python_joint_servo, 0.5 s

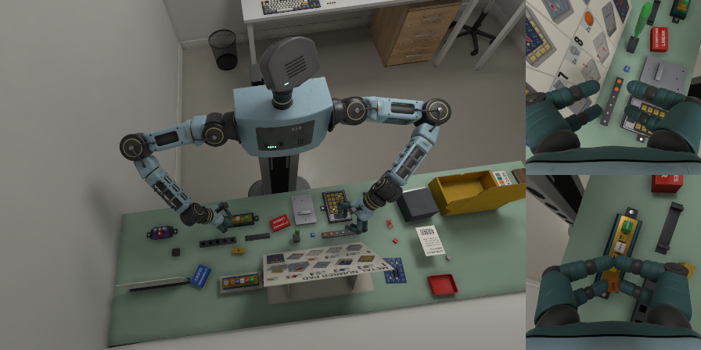R joints 28 92 -67 124 103 -53 -1, 261 -265 887, -17 48 -86, 94 33 -1, 0, tips 19 -6 108, 19 7 108, -19 14 109, -19 -14 109. L joints 52 85 -72 131 -84 43 -125, 382 184 988, 20 -58 -79, -94 -33 0, 29, tips 19 22 109, 19 -23 109, -19 -22 109, -19 23 109. Torso joints 773. Base. Camera 677 -94 2055, -46 0 -89, 12 99 -6
right.servo_j([0.494, 1.597, -1.176, 2.167, 1.805, -0.919, -0.013])
right.gripper.move(0.000)
right.move_thumb(0.019, -0.006, 0.108)
right.move_index(0.019, 0.007, 0.108)
right.move_middle(-0.019, 0.014, 0.109)
right.move_ring(-0.019, -0.014, 0.109)
left.servo_j([0.905, 1.491, -1.256, 2.284, -1.472, 0.757, -2.179])
left.gripper.move(0.029)
left.move_thumb(0.019, 0.022, 0.109)
left.move_index(0.019, -0.023, 0.109)
left.move_middle(-0.019, -0.022, 0.109)
left.move_ring(-0.019, 0.023, 0.109)
torso.move(0.773)
base.move(0.000, 0.000, 0.000)

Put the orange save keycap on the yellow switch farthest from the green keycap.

right.servo_j([0.414, 1.622, -1.246, 2.249, 1.644, -0.600, 0.363])
right.move_thumb(0.019, -0.006, 0.107)
right.move_index(0.019, 0.006, 0.107)
right.move_middle(-0.019, 0.011, 0.107)
right.move_ring(-0.019, -0.011, 0.107)
left.move_ring(-0.019, 0.022, 0.109)
